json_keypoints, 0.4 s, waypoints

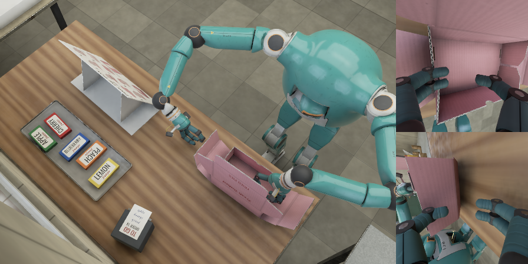R 528 -251 70, -3 84 -55, 2 -55 -84, 45, tips 0 -31 129, 12 31 131, -12 31 131. L 527 69 79, 20 -37 -91, 0 -93 38, 44, tips 0 31 129, 12 -29 131, -12 -31 131. Base. Camera 1028 189 1479, -34 -30 -89, -65 76 -1
{"right": {"points": [532.1, -350.9, 135.3, 527.7, -232.8, 96.6, 529.2, -268.3, 42.4], "thumb": [0.0, -31.3, 129.5], "index": [11.5, 30.7, 131.1], "middle": [-11.5, 30.5, 130.7]}, "left": {"points": [502.4, 112.9, 187.9, 526.7, 39.2, 91.0, 526.9, 98.4, 67.1], "thumb": [0.0, 31.0, 129.1], "index": [11.5, -29.3, 130.9], "middle": [-11.5, -30.5, 131.2]}, "base": [0.0, 0.0, 0.000]}

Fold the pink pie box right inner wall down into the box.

{"right": {"points": [533.9, -343.5, 131.9, 529.7, -225.8, 92.4, 531.1, -261.4, 38.6], "index": [11.5, 30.5, 131.0], "middle": [-11.5, 30.2, 130.6]}, "left": {"points": [501.2, 116.6, 169.7, 524.5, 36.3, 76.1, 524.2, 103.5, 47.0], "thumb": [0.0, 31.0, 129.7], "index": [11.5, -31.6, 131.9], "middle": [-11.5, -48.3, 135.3]}, "base": [0.5, 0.4, 0.000]}
